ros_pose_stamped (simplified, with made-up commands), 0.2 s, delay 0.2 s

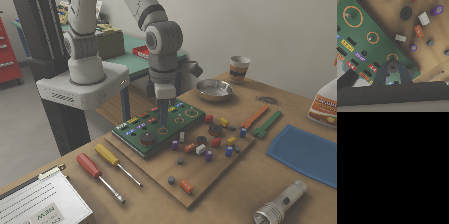R 543 -248 85, 0 -1 -100, 53 -84 1, 26. Camera 743 -713 443, -30 77 -55, 92 38 2
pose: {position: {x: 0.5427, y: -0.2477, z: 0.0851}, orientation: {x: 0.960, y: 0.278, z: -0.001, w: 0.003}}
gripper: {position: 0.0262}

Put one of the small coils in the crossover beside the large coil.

pose: {position: {x: 0.5438, y: -0.2472, z: 0.0668}, orientation: {x: 0.960, y: 0.279, z: -0.001, w: 0.003}}
gripper: {position: 0.0000}
